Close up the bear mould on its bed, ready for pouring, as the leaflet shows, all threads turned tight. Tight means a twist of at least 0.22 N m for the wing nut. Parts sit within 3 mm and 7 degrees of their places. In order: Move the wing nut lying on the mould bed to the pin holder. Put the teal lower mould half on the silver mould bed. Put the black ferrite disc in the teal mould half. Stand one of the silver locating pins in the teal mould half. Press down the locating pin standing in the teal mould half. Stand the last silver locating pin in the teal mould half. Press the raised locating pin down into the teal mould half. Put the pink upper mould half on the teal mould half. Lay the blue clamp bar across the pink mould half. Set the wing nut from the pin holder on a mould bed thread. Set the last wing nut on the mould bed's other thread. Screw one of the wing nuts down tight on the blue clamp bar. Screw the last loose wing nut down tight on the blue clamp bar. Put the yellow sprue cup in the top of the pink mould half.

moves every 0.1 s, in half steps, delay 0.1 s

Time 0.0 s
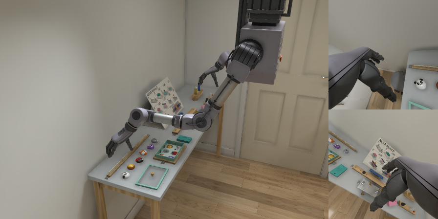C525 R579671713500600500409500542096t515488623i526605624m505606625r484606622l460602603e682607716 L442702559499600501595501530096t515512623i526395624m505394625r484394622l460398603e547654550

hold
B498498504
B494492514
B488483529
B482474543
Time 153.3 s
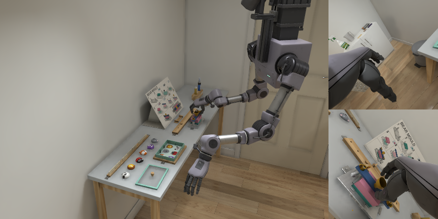C525 R562735735486595529403481517048t515515624i523579626m505578625r489540566l473537559e673688721 L535729523498600500565501576096t515512623i526395624m505394625r484394622l460398603e629682571

R500478500
R501462498
R507448498499500502500
R521430493496498505500
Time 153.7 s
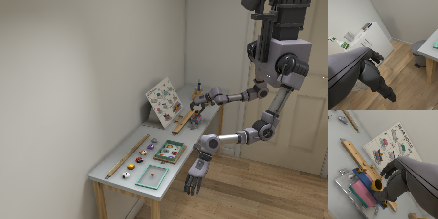C525 R562729735486595528403481517048t515515624i523579626m505578625r489540566l473537559e673687721 L535729523498600500565501576096t515512623i526395624m505394625r484394622l460398603e629682571

R537418488494496508500
R563422481491494511500
R582436473486494515500
R587458469485494516500
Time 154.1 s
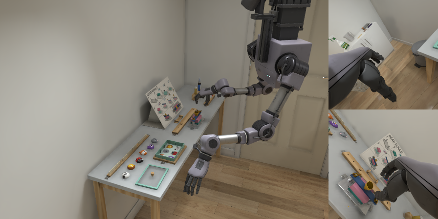C525 R572713731478595523404475515048t515515624i523579626m505578625r489540566l473537559e683682727 L535729523498600500565501576096t515512623i526395624m505394625r484394622l460398603e629682571

R579476473486494515500
R558490482490494510500
R537498488493496505500
R515502494
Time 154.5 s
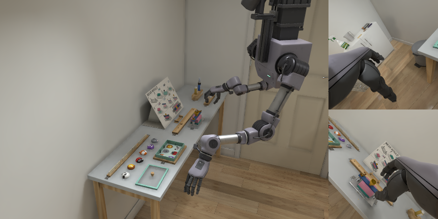C525 R587708726469594514406467514048t515515624i523579626m505578625r489540566l473537559e703669730 L535730523499600500565501576096t515512623i526395624m505394625r484394622l460398603e629682571

R505502497499500502500
R500500500
hold
hold
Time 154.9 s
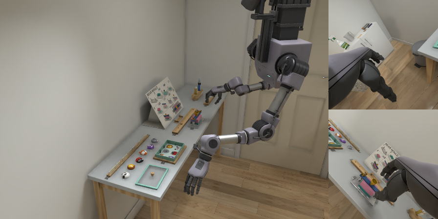C525 R588708725468594513407466514048t515515624i523579626m505578625r489540566l473537559e706667729 L535729523498600500565501576096t515512623i526395624m505394625r484394622l460398603e629682571

hold
hold
hold
hold
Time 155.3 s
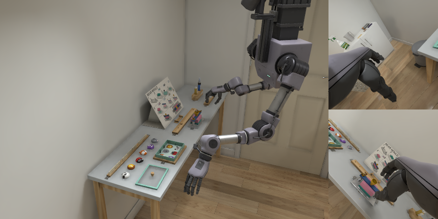C525 R588708725468594513407466514048t515515624i523579626m505578625r489540566l473537559e706667729 L535729523498600500565501576096t515512623i526395624m505394625r484394622l460398603e629682571

hold
hold
hold
hold
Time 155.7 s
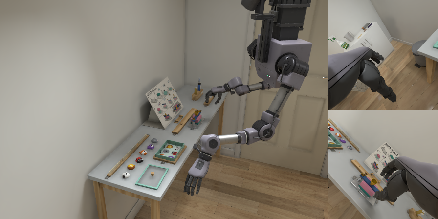C525 R588708725468594513407466514048t515515624i523579626m505578625r489540566l473537559e706667729 L535729523498600500565501576096t515512623i526395624m505394625r484394622l460398603e629682571

done
